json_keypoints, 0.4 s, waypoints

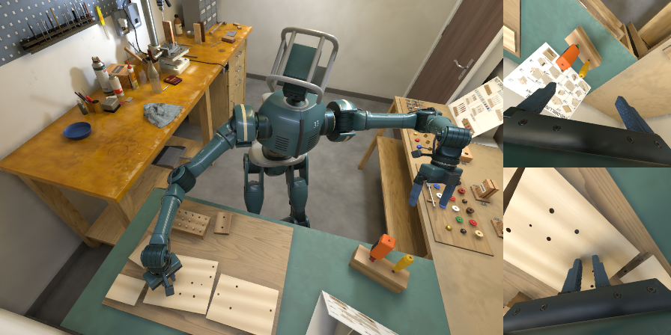R 519 -532 51, 2 0 -100, 58 -81 1, 20. L 496 321 355, 44 -13 -89, 3 99 -13, 110. Base. Camera 842 -337 978, -66 14 -74, 16 99 5
{"right": {"points": [516.3, -531.9, 171.0, 506.9, -515.5, 50.8, 530.3, -548.0, 51.2]}, "left": {"points": [442.4, 336.5, 461.9, 497.5, 385.1, 346.9, 493.7, 256.3, 364.1]}, "base": [0.0, 0.0, 0.000]}

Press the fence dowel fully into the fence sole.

{"right": {"points": [515.9, -532.3, 163.1, 506.1, -516.2, 42.9, 529.6, -548.7, 43.3]}, "left": {"points": [444.4, 334.6, 461.7, 499.3, 383.4, 346.7, 495.5, 254.6, 363.7]}, "base": [-0.1, 0.4, 0.000]}
